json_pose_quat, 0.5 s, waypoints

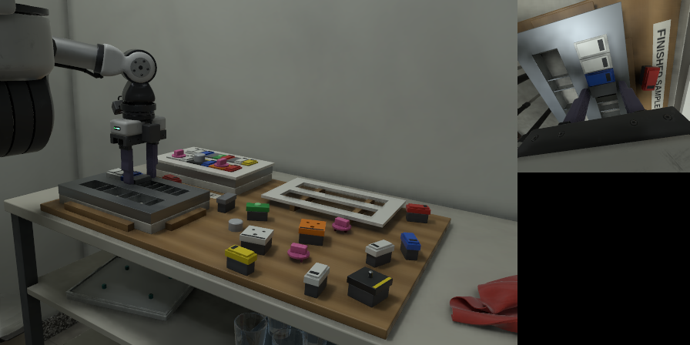R 586 234 70, 0 0 -100, 99 16 0, 54. Base. Camera 70 -532 339, 73 62 -27, 66 -75 5
{"arm": {"position": [0.586, 0.234, 0.070], "rotation": [0.001, -0.649, -0.761, 0.000], "gripper": 0.054}, "base": [0.000, 0.000, 0.000]}

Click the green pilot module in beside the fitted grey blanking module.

{"arm": {"position": [0.587, 0.232, 0.083], "rotation": [0.001, -0.655, -0.755, -0.001], "gripper": 0.057}}
